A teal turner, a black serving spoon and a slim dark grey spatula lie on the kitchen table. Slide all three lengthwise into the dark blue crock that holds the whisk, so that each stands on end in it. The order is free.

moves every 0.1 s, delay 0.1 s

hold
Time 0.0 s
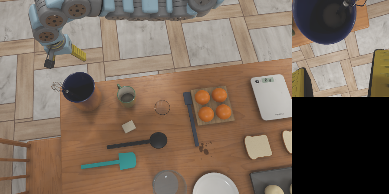C572 R427690350500600500401500487092e480633369

hold
hold
Re501500498
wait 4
R503495494503497500460e505492482
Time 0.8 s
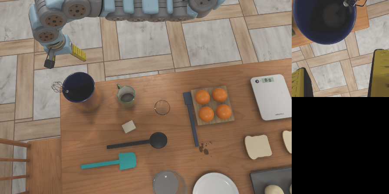C572 R427690350500600500401500487092e480633369

R507490487507493499460e509485466
R513486476510488500460e515484456
R516486469513484502460e522487451
R520492461513480505475e532493449
R520497457511477507500e540496453
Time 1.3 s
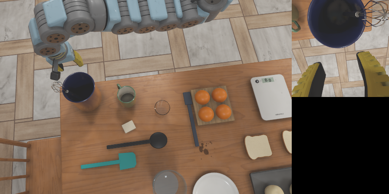C572 R433684339496599516406502467041e490626345

R521502455509476508500e542504461
R519505455507476510500e540517474
R519510455506475510500e537525483
R518511453504475510500
R519514452503476510500
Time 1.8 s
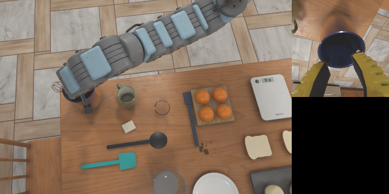C572 R443687313472593522431496428041e510634331

R520515454503477510500
R520515453503477509500
R519516453502477509500
R520516453502478509500e526522490
R521516453502479508500e527517486
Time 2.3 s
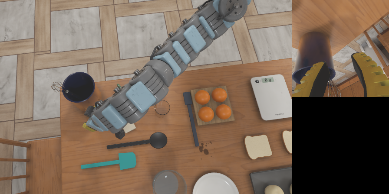C572 R453694290451586512465493407041e520646326

R521514452502479507500e525514485
R520515455503481507500
R520512457502483506500
R518509462502486505500
R513508473502490504500
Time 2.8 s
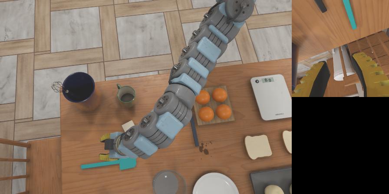C572 R465702264439579497502497400041e535651315

R509504480500493502500
R503504492500496501500
hold
hold
hold
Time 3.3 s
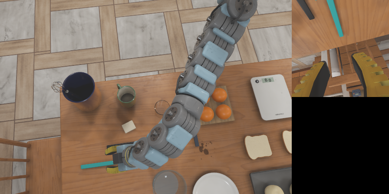C572 R469704256436577492513500401041e539651310

R500500500
R500502500
R500506500e500505500
R500513501e500512500
R500519501e500518500
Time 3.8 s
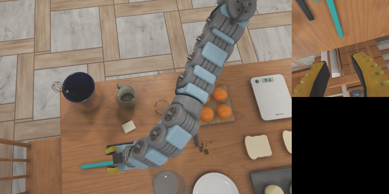C572 R469707256436577492513500401041e539653310

R500523500e500521500
R500522500e500521500
R500519500e500520500
R500520499e500520500
R500521500e500520500
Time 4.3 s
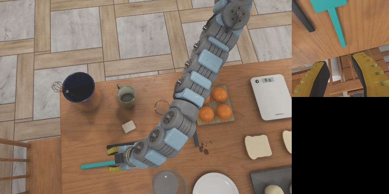C572 R469718256436577492513500401041e539663310

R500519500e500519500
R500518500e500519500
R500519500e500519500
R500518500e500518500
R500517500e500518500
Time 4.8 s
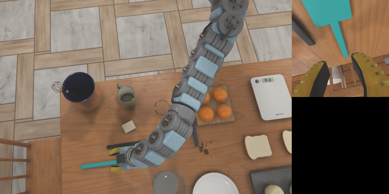C572 R469729256436577492513500401041e539673310

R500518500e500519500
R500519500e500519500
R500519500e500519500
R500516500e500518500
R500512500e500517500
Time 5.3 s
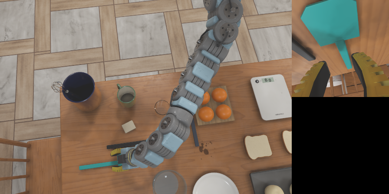C572 R469740256436577492513500401041e539684310

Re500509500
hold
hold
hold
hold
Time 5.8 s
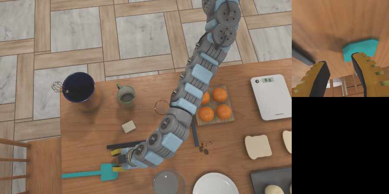C572 R469742256436577492513500401041e539688310

hold
R500501500 B500493500
B500479500
B500464500
B500454500
B500451500
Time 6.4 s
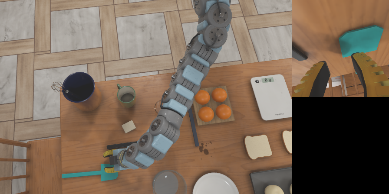C572 R455742254436576492513500401041e526688309

B500455500
B500466501
B500483501
hold
hold
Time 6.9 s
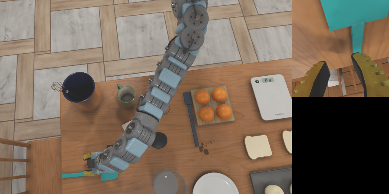C572 R440742252436577492513500401041e511688306

hold
hold
hold
R501500499
R505500496500501500500
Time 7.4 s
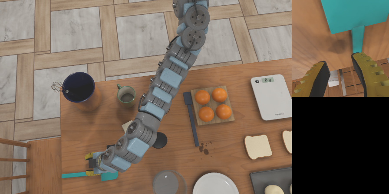C572 R441742252436577492513500401041e511688306

R510500491
R516499486500502500500
R520499484500503500500
R518499486
R511500491500501500500
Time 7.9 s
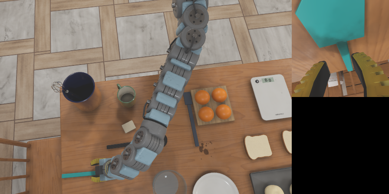C572 R448742245436576494510500400041e516684301

R505499495
hold
hold
hold
hold
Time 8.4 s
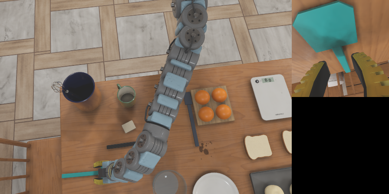C572 R450742244436576494509500400041e517682298

R499502500
R498504499500501500500
R498505499
R497505499500500499500
R497506500
R497505499
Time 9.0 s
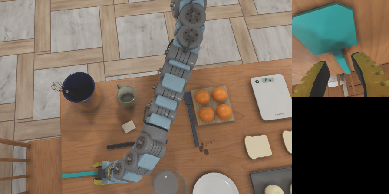C572 R449744244436577495508500400041e516681297

R499506500
R499506500
R500505500
R500505500
R500506501
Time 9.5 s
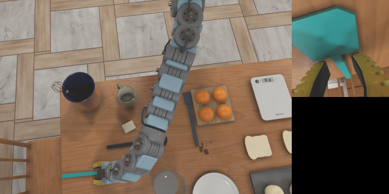C572 R449747243436577494508500400041e514682297

R500506500
R500508500
R500500501
R501500501500500500497
hold
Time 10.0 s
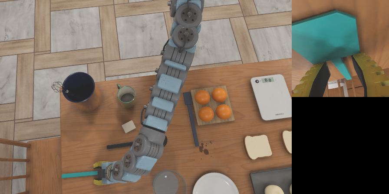C572 R449747243436577495508500400041e514682296

hold
hold
hold
R500500500500500500490
R500500500500500500490
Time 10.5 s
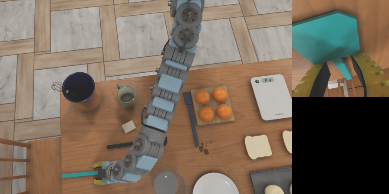C572 R449747243436577495508500400038e514682296

R500500500500500500477
hold
hold
hold
hold
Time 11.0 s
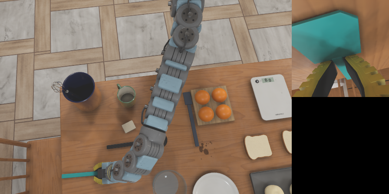C572 R449747243436577495508500400015e514682296

R500501501500500500496
R500501501500500500504
hold
hold
R500491500499501499500
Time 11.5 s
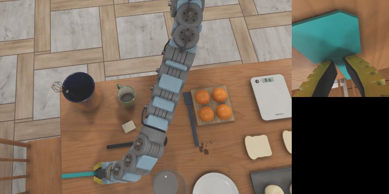C572 R449747243436577495508500400015e514682297

R499482499497504499500
R499476496491509499500
R498476495485514498500
R498479494482517497500
R498481492480518496500
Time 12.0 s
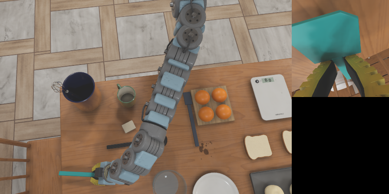C572 R448736242438578491488479403015e514680298

R498481492479518496500
R498481493479518496500
R499482493479517495500
R499482494479517494500
R499483494479517493500
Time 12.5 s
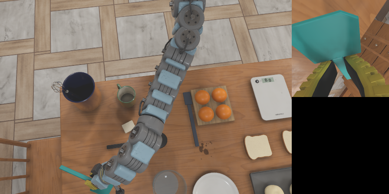C572 R448726238440578481458450425015e512681301

R499481494479516493500
R500481495479516492500
R499482496479517491500
R499483497480517490500
R500483498481516489500
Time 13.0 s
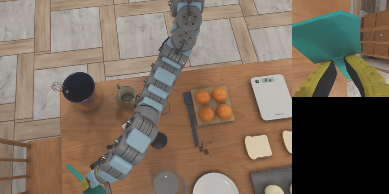C572 R448716235444577468430436468015e507682305

R499482499481515489500
R499482498481515488500
R500483499481516487500
R500484500482516486500
R500485501482515485500
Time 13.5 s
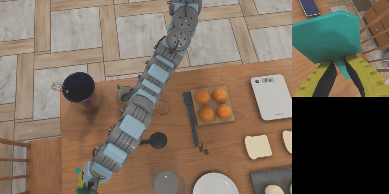C572 R448705235451575456413454519015e500682311

R501485501482515485500
R501487502483515484500
R500487502483514484500
R499487503484513484500
R501489504486512485500
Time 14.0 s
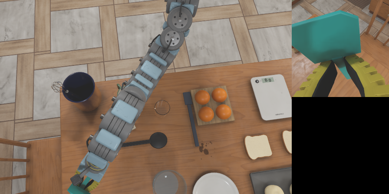C572 R448698236457572445414488550015e494682316

R500491503490509489500
R500495501494506493500
R500497500497503497500
hold
hold
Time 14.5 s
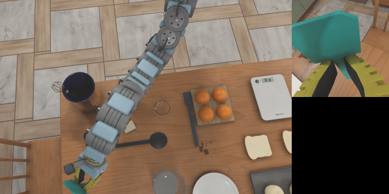C572 R449695237461570440421508561015e491683318

hold
hold
R500496500e500497499
R500489500e501490499
R500481500e500483499
R500478500e499480499
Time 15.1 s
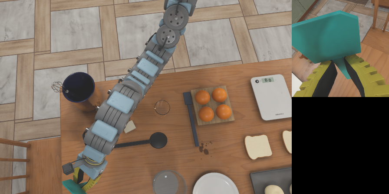C572 R449690237460570440421508561015e491679318

R500480500e499481499
R500481499e499481499
R500482499e499481500
R500481500e499481501
R500482500e499482500
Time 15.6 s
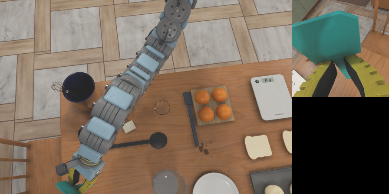C572 R448680237461570440421508561015e491670318

R500482500e500482500
R500481500e499482500
R501484500e500484500
R500483500e500483500
R500484500e500483501
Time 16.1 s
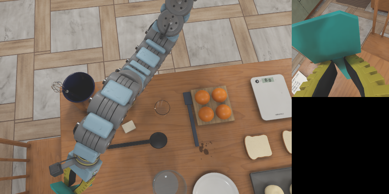C572 R449670237461570440421508561015e491660318

R500490500e499488501
hold
hold
R500500500499500500500
hold
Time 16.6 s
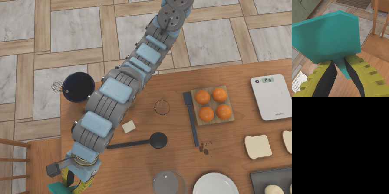C572 R449667237461569440421508561015e492656318

hold
B500502499
B500509494
B500519486
B500530478
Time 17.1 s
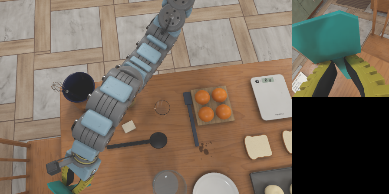C572 R448667239459569440422508563015e493656320

B499539471
B498547466
B497555461
B495560457
B492563454
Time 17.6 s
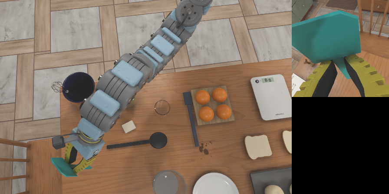C572 R449666255453569446431508571015e501656328

B489564453
B488563453
B486560455
B484556458
B484551462
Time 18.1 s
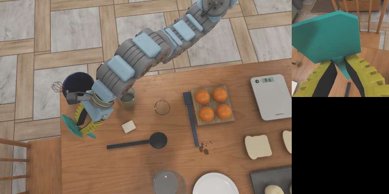C572 R452667286443569456446508584015e520656349

B485544467
B487535472
B490525479
B493515487
B497506495
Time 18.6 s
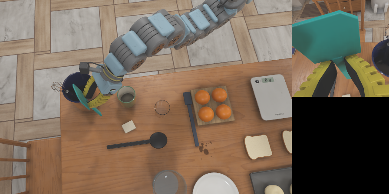C572 R456667303439569461454508588015e529656358

hold
hold
hold
hold
R494499505500503500500
R486498512500507500500
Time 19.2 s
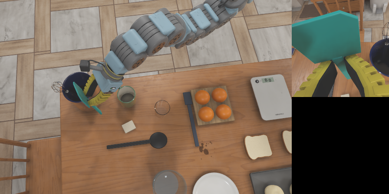C572 R456667303439569462454508588015e529656359

R478495518499512500500
R473492522498516500500
R471486523497518501500
R471483523497518502500
R474491527499516502500
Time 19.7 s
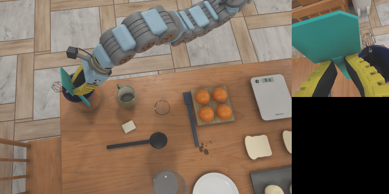C572 R442662315431568477479512597015e525648358

R478500533501514501500
R483511535503512499500
R486518532504510498500
R490525524503507498500
R495531514501504499500
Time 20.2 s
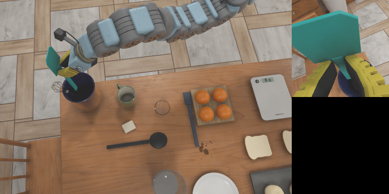C572 R432666332428569495502509600015e522648361

R499538507
R499544503
R499546501500500500500
R500547501
R500545501
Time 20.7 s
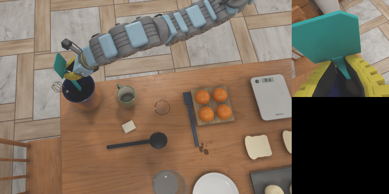C572 R430689334429570498505508600015e524662364

R500541501
R500532501
R500523501
R499515500
R500510500
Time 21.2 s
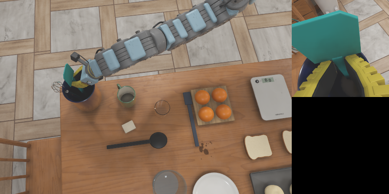C572 R430707335429570498505508600015e525671365

R501506500
hold
hold
hold
R500500501500500500517
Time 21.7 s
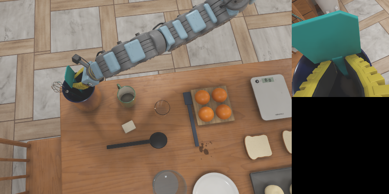C572 R430709335429570498505508600015e526671365

hold
hold
hold
hold
hold
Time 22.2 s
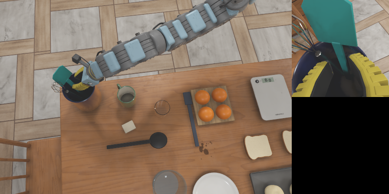C572 R430709335429570498505508600030e526671365

hold
hold
hold
hold
hold
R506494500
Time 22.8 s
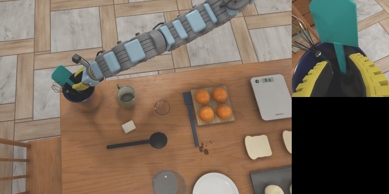C572 R430709335429570498505508600030e526672365

R512486500
R517479499
R521475498498501499500
R526474493492504498500
R531478489487507496500
